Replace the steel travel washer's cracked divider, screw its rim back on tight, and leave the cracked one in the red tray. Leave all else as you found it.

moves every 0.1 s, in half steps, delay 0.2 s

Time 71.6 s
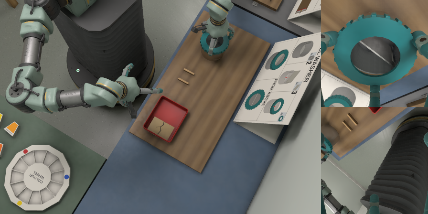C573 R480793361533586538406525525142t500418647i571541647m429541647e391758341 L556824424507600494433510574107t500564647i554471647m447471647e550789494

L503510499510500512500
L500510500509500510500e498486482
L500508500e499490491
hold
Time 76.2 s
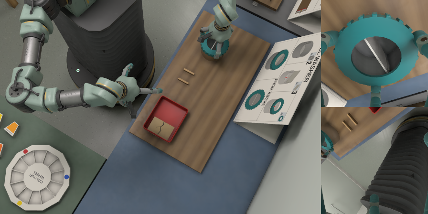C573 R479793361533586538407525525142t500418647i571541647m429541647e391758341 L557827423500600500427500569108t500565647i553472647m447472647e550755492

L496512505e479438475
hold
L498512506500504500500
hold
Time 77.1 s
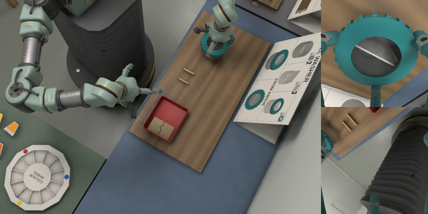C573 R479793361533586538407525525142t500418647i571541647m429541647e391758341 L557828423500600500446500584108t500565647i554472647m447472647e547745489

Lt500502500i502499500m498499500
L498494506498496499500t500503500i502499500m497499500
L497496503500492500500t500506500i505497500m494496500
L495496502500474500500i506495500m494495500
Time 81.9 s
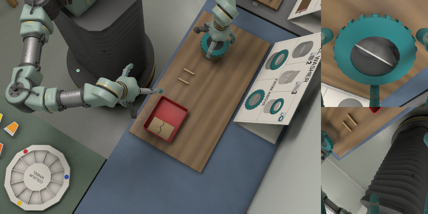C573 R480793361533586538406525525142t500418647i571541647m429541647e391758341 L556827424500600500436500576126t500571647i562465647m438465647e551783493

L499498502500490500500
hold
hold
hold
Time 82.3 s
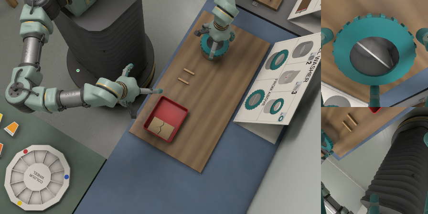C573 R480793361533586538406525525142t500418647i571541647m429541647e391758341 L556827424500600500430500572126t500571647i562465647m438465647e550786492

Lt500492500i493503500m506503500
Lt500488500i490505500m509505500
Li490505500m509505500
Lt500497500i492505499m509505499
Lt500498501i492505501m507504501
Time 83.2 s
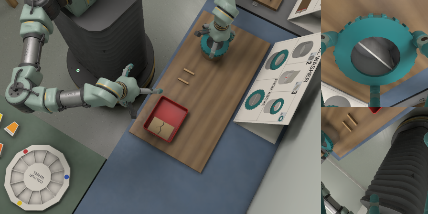C573 R479793361533586538406525525142t500418647i571541647m429541647e391758341 L556827424499600500430500572108t500562647i553470647m446470647e550786492

hold
Li454526489
hold
L499500502
L499504502
L499510502499508497500
L499512502499524497500
L499514502500550500500e498508495
L499514502500580500500
L499514502500606500500
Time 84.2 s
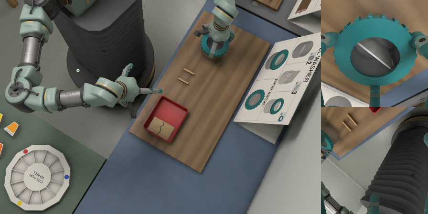C573 R479793361533586538407525525142t500418647i571541647m429541647e391758341 L556827424500600500435500576107t500562647i553469647m446470647e550786492

L499514502498626499500e507470505
L499514502498638499500
L499514504500644500500
L499514504500646500500
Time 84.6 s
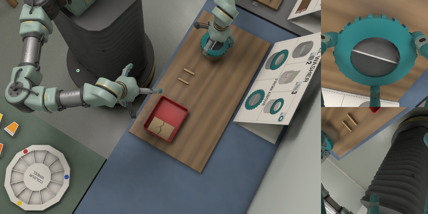C573 R479793361533586538406525525142t500418647i571541647m429541647e391758341 L556827423500600500493500600108t500563647i553470647m446470647e551782492

L499514504500646500500
L499514504500646500500
L499514504500646500500
L499514504499646502500
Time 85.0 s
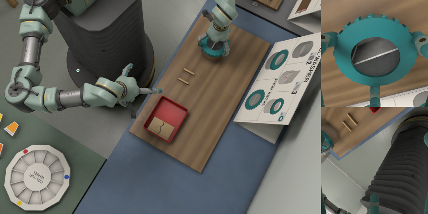C573 R479793361533586538407525525142t500418647i571541647m429541647e391758341 L556827424500600500557500582107t500563647i553470647m446470647e552776493

L499514504499646502500
L499514504499646502500
L499514504500648500500
L499514504500648500500
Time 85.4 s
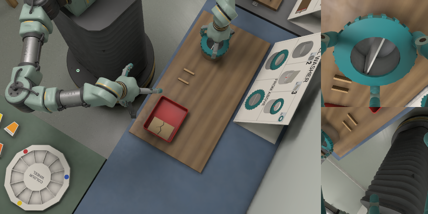C573 R479793361533586538406525525142t500418647i571541647m429541647e391758341 L556828424500600500600500509107t500562647i553470647m446470647e552771494

L499514504500648500500
L501514504501646503500
L501516504501646503500
L499518504502646501500
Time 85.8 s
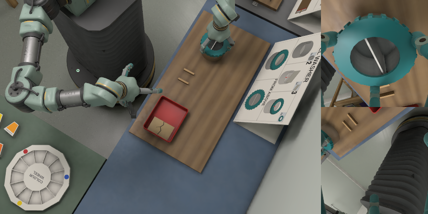C573 R479793361533586538406525525142t500418647i571541647m429541647e391758341 L556828424501600500577499436107t500562647i553470647m446470647e552767494

L499518504500646500500
L499520504502646501500
L501520504502646501500e498498493
L499522502502646501500
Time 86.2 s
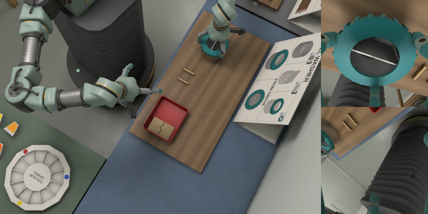C573 R479793361533586538407525525142t500418647i571541647m429541647e391758341 L556828424501600500519499402107t500562647i553470647m446469647e552763494

L501522503502646501500
L501524503502646501500
L501524503502646501500
L499526502502642501500
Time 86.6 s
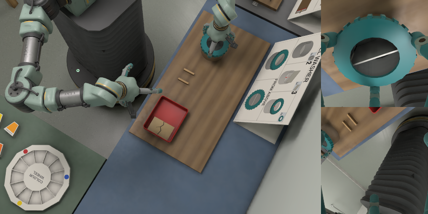C573 R479793361533586538407525525142t500418647i571541647m429541647e391758341 L556828424500600499437500422107t500562647i553469647m445470647e551761494

L499526502503634499500
L499526502501622498500
L499528504501610498500
L501528504502598501500
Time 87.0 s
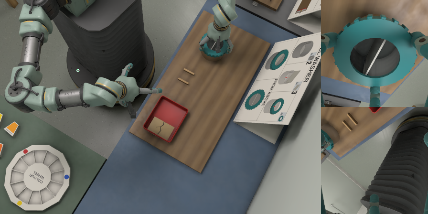C573 R479793361534586538407525525142t500418647i571541647m429541647e391758341 L556828424500600499401500483107t500562647i552469647m445470647e551758493

L501528504502588501500
L501528503502576501500
L499528504501566498500
L499528504501558498500
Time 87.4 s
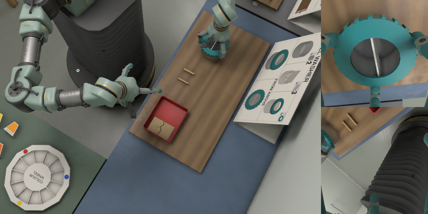C573 R479793361534586538407525525142t500418647i571541647m429541647e391758341 L556828423500600499404500527107t500562647i552469647m445470647e551756493

L499526504500550500500
L501526504500546500500
L501526504500540500500
L501526504501534498500
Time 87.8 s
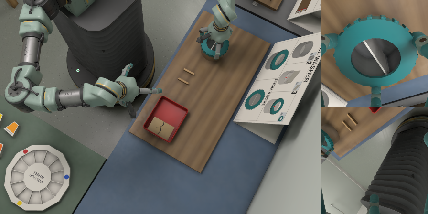C573 R479793361534586538407525525142t500418647i571541647m429541647e391758341 L556828423500600499417500556107t500563647i550469647m443472646e550756492

L500526506501526498500
L501526504500520500500
L501526504500516500500
L502526507500514500500
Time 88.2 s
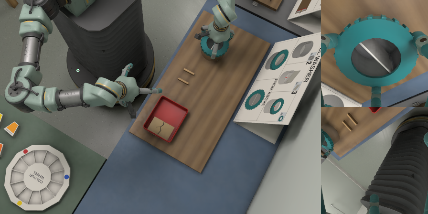C573 R479793361534586538407525525142t500418647i571541647m429541647e391758341 L556828423500600500425500566107t500563647i550468647m443473646e550755492

L501500503500498500500
hold
hold
hold
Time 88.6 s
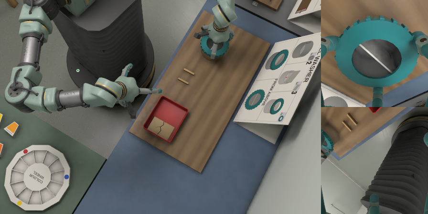C573 R479793361534586538407525525142t500418647i571541647m429541647e391758341 L556828423500600500426500568108t500563647i549468647m442474646e550755492

Li457525489m548523490
Lt500477500i470517496m532516497
L501500503500498500500t500495501i493504501m508504501
L501498503501494498500t500501500i501500500m499500500
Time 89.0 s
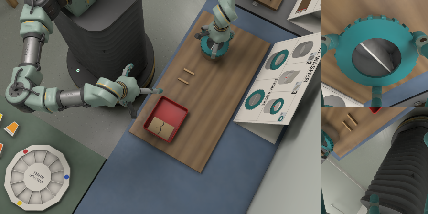C573 R479793361533586538406525525142t500418647i571541647m429541647e391758341 L556828423500600500425500567108t500563647i550469647m443473646e550755492

Lt500502500i502499500m498499500
L499490504t500502500i502498500m497498500
L499462504500496500500t500505500i504497500m496497500
L499430504500490500500t500512499i513493499m490491500
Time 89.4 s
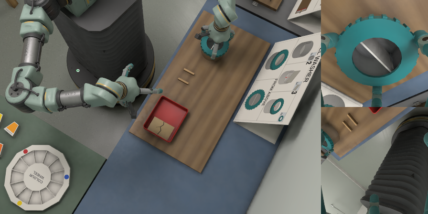C573 R480793361533586538406525525142t500418647i571541647m429541647e391758341 L557828423500600500424500565114t500567647i553468647m440472647e550754492

L499400502500476500500t500509500i512494500m494492500
L497388501500464500500t500504500i508497500m498495500
L497396501500460500500m502498500
L497420501500464500500t500498500
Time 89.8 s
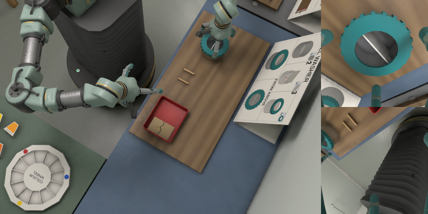C573 R480793361533586538406525525142t500418647i571541647m429541647e391758341 L557818423500600500420500560137t500577646i565462647m433464647e549747493

L499450504500476500500t500499500
hold
hold
L499496502500498500500
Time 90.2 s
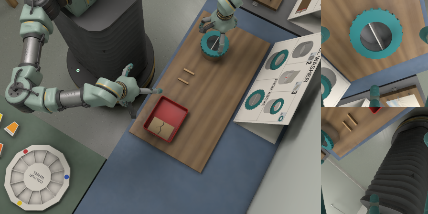C573 R479793361533586538406525525142t500418647i571541647m429541647e391758341 L556806423500600500410500544135t500576646i565462647m434463647e547742493

L499498502
hold
hold
hold
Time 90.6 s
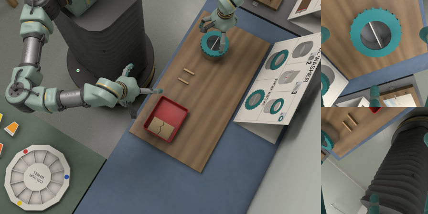C573 R480793361533586538406525525142t500418647i571541647m429541647e391758341 L556805423500600500410500543135t500576646i565462647m435463647e547742493

hold
hold
hold
hold
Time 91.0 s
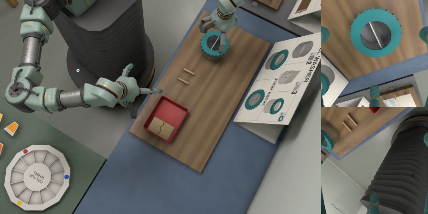C573 R480793361533586538406525525142t500418647i571541647m429541647e391758342 L557805423500600500410500543135t500576646i565462647m435463647e547742493

hold
hold
hold
hold
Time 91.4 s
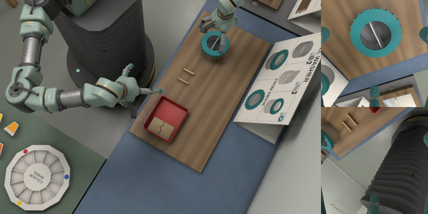C573 R480793361533586538406525525142t500418647i571541647m429541647e391758341 L557805423500600500410500543135t500576646i565462647m435463647e547742493

done
